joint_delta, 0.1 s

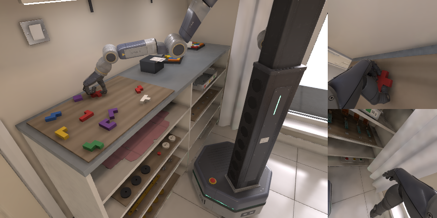R joints -24 17 143 51 25 -59 -136, 220 -330 625, -1 0 -100, 100 1 -1, 96, tips 15 -12 123, 21 106 124, 4 106 125, -13 107 122, -28 104 102. L joints 78 38 20 50 -3 -50 -15, 136 785 880, 0 0 -100, -15 -99 0, 19, tips 17 -21 106, 17 -68 108, 7 -44 74, -10 -40 66, -21 -39 59. Torso joints 717. Base. Camera -729 612 1327, 81 -16 -56, -22 -98 -4

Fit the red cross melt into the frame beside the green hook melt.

Rt500500500 L500500500500500500500484t500494498i501506497m500500498r500500497l501500498 B500500500
